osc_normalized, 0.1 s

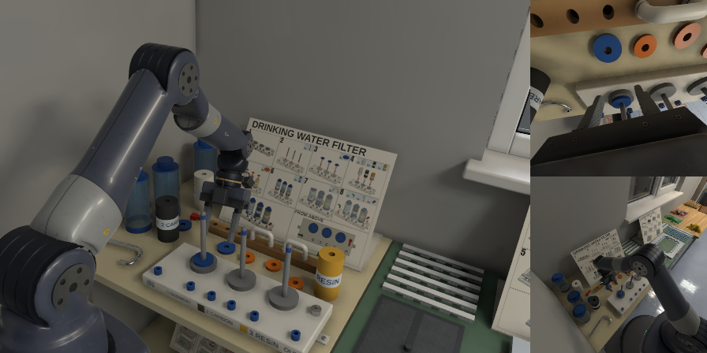R 507 17 75, -46 -9 -88, 20 -98 0, 58. Base. Camera -217 -490 686, 79 42 -45, 50 -87 6

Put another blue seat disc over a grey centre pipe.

[0.084, 0.011, -0.040, 0.000, 0.002, 0.066, -0.05, 0.000, 0.000, 0.000]
